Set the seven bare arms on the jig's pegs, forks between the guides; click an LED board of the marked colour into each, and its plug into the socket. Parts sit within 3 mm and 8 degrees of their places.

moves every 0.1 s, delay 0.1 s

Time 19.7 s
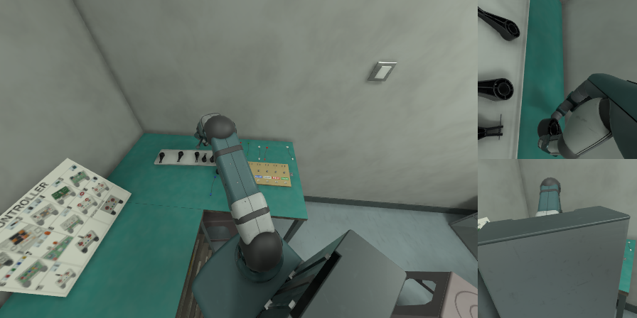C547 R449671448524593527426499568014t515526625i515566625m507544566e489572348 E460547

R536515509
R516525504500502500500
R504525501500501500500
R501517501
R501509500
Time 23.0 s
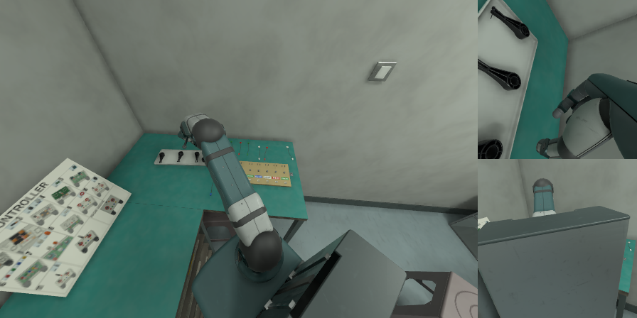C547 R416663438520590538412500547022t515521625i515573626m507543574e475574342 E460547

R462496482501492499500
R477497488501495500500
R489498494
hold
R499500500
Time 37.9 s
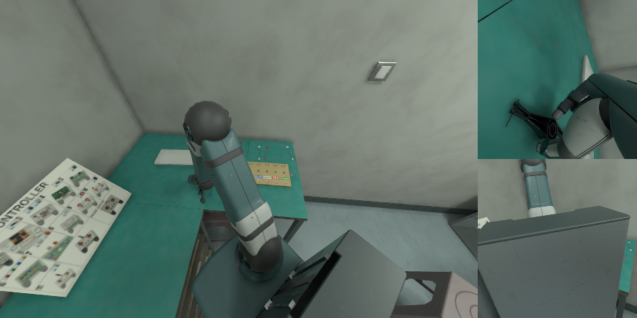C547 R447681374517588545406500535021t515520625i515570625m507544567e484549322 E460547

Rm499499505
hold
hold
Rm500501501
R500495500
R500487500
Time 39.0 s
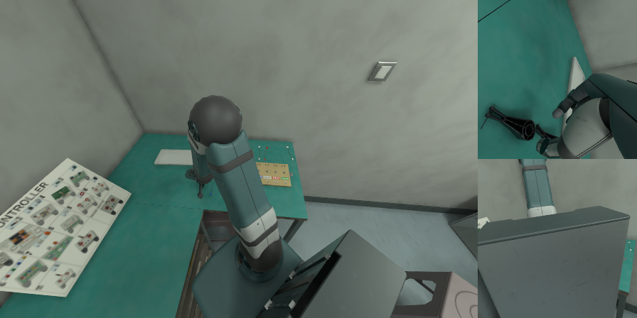C547 R447669374516590540408499540021t515521625i515572625m506543574e491542312 E460547

R488469491477529514500
R490475492480525512500
R492482494486520509500
R495490496491512505500
R498496499
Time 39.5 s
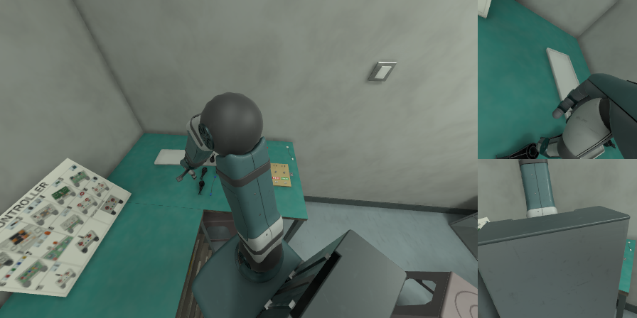C547 R441654368503600499436502577021t515521625i515572625m506543574e498536301 E460547

hold
R500500500
hold
E491503
E468510
E435521
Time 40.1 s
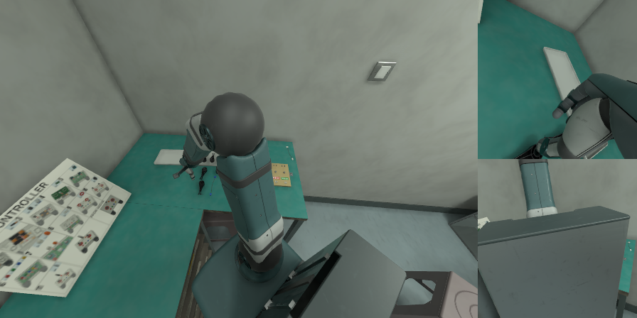C547 R440653367502600497437504578021t515521625i515572625m506543574e498536301 E460547

E402531
E375540
E359545
E356546
E368542
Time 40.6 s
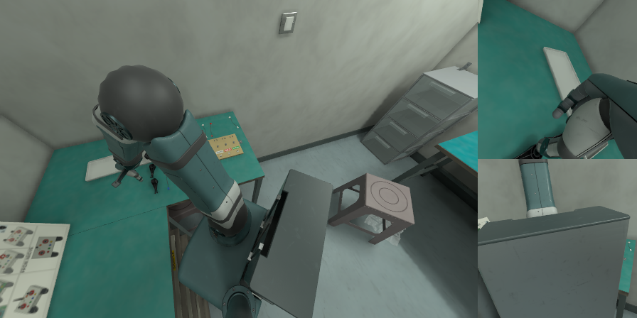C557 R374649314503600499405504531021t515521625i515572625m506543574e459532290 E427557

E393534
E429523
hold
hold
hold
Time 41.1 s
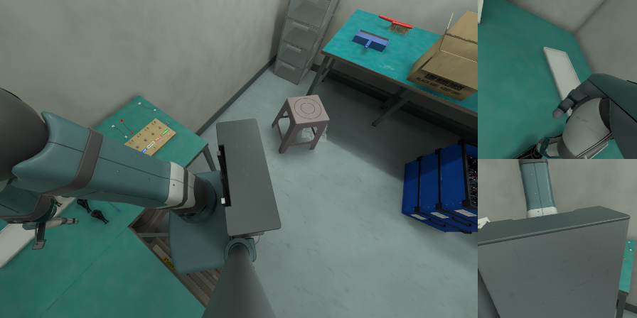C566 R351647251504600501401504485021t515521625i515572625m506543574e437530268 E401566

hold
hold
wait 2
B499500502
B497500506
B494500511
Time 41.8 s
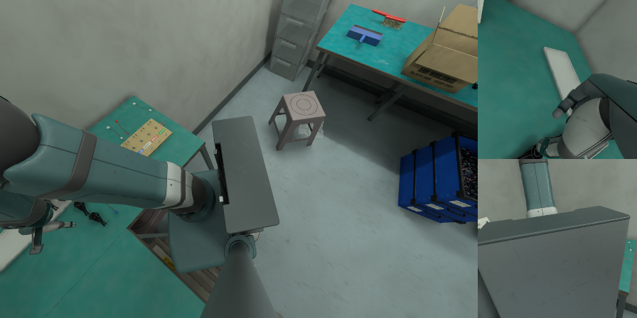C566 R351647250504600501401504484021t515521625i515572625m506543574e437530267 E400566

B490500517
B487500524
B484500530
B481499535
B478499540
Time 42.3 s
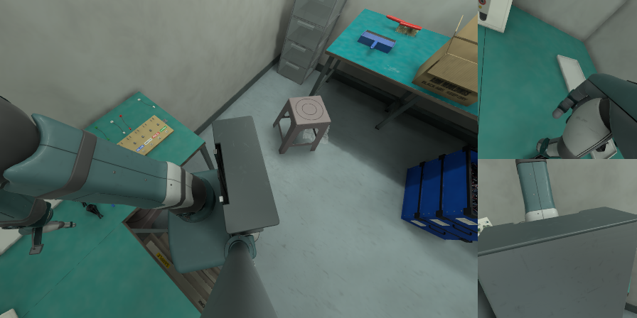C566 R351647250504600501401504484021t515521625i515572625m506543574e436530267 E400566

R501499499 B475499545
B472499549
B469498555
B467498560
B465498563
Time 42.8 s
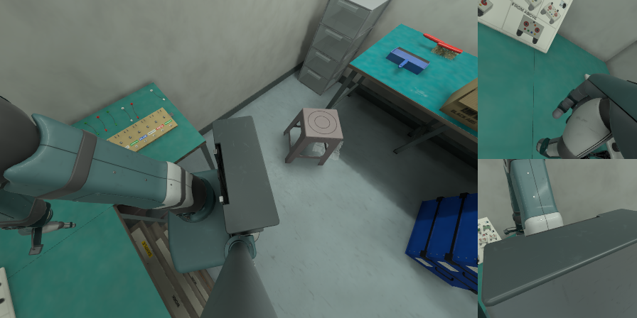C566 R351647249504600501401504484021t515521625i515572625m506543574e435530268 E400566

B463498566
B461497571
B459497575
B457497577
R500500500 B456496579
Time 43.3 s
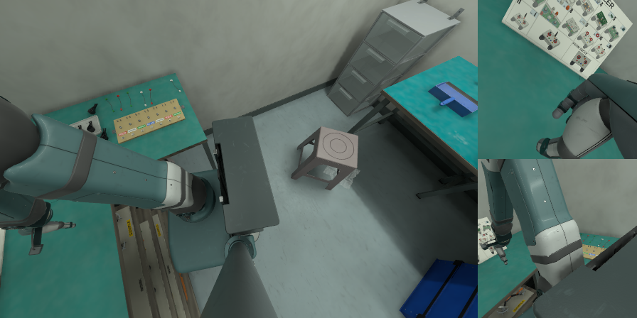C566 R351647250504600501401504484021t515521625i515572625m506543574e435530268 E400566

B454496583
B454496582
B453496583
B452496586
B451496587
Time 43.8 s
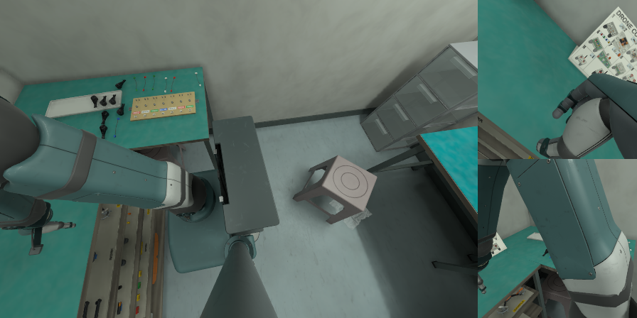C566 R351647249504600501401504484021t515521625i515572625m506543574e437530267 E400566

B451495588
R500500500 B452495588
B452495586
B452496583
B453496583
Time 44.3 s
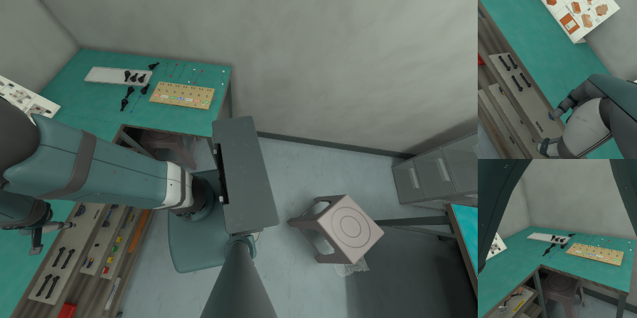C566 R351647249504600501401504484021t515521625i515572625m506543574e434530268 E400566

B453496584
B455496582
B456496579
B458496576
B459496572
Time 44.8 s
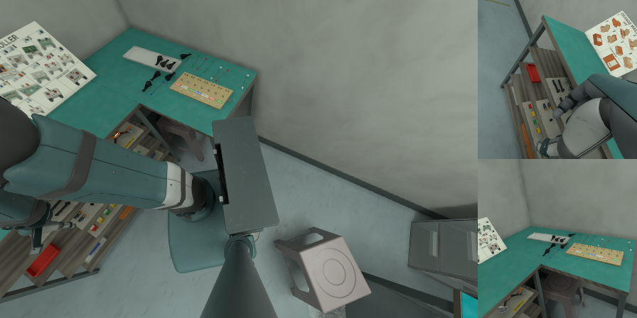C566 R351647249504600501401504484021t515521625i515572625m506543574e437530267 E400566

B461496568
B463497564
B466497559
B468497555
R500500500 B470497550
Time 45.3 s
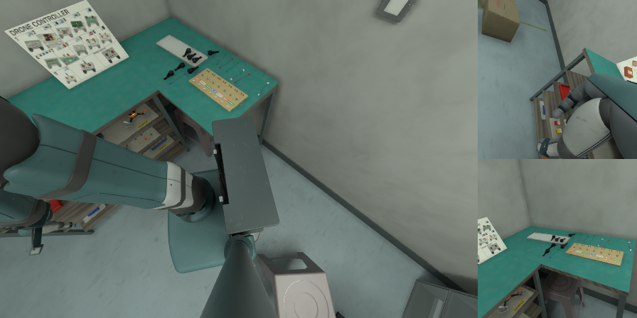C566 R351647249504600501401504484021t515521625i515572625m506543574e437530267 E400566

B473498544
R500500501 B476498537
B479498533
B481499528
B485499523
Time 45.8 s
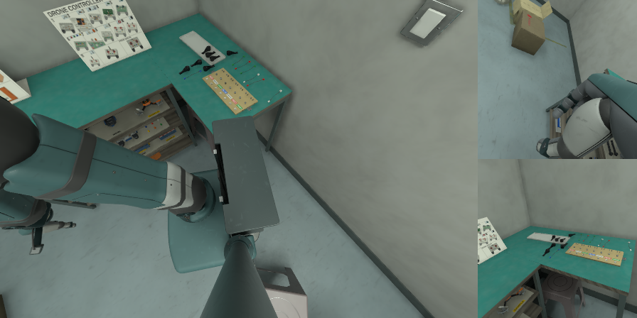C566 R351647250504600501401504484021t515521625i515572625m506543574e436530267 E400566

B488499519
B491499516
R500500501 B494499510
R500500501 B497499505
B495499507
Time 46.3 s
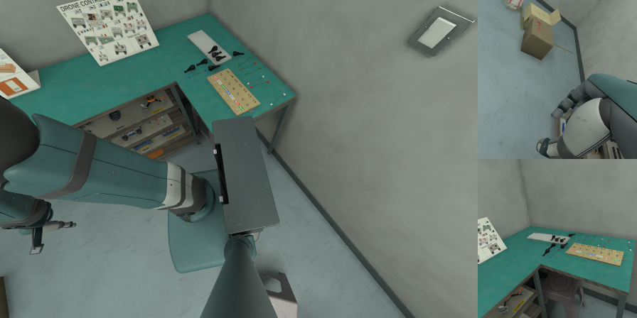C566 R351647250503600501401503484021t515521625i515572625m506543574e437530267 E400566

B485499516
B471498526
R503498500 B458498530
B448498535
R501499500 B441498541
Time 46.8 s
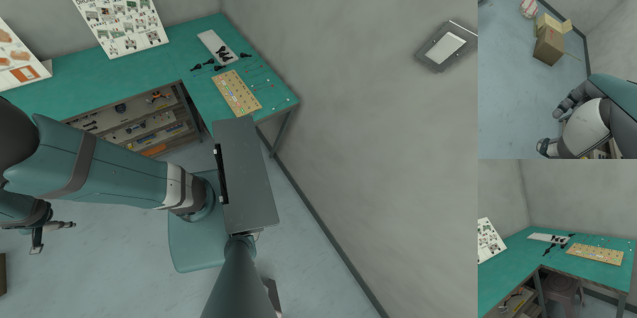C566 R351647250504600501401504484021t515521625i515572625m506543574e437530267 E400566

B438498546
B438498547
B441499545
B448499540
B459500533
